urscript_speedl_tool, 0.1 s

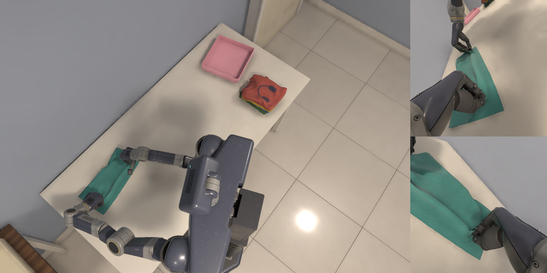R -387 1724 610, 0 100 0, -92 0 39, 0, tips 14 37 124, 20 49 125, 4 45 124, -13 47 121, -28 49 109. L -514 1724 377, 3 100 6, -42 7 -90, 0, tips 14 -37 125, 22 -48 125, 4 -49 126, -13 -47 122, -27 -49 109. Base. Camera 1747, 2 91 41, 100 -2 0

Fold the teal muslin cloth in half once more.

speedl(in_tool([-0.018, -0.002, 0.004, 0.00, 0.00, 0.00]), a=5) # right
rq_move(254) # right
set_thumb([0.000, 0.000, 0.000]) # right
set_index([0.000, 0.000, 0.000]) # right
set_middle([0.000, 0.000, 0.000]) # right
set_ring([0.000, 0.000, 0.000]) # right
set_little([0.000, 0.000, 0.000]) # right
speedl(in_tool([0.000, 0.000, 0.000, 0.00, 0.00, 0.00]), a=5) # left
rq_move(255) # left
set_thumb([0.000, 0.000, 0.000]) # left
set_index([0.000, 0.000, 0.000]) # left
set_middle([0.000, 0.000, 0.000]) # left
set_ring([0.000, 0.000, 0.000]) # left
set_little([0.000, 0.000, 0.000]) # left
set_base([0.000, 0.000, 0.00])
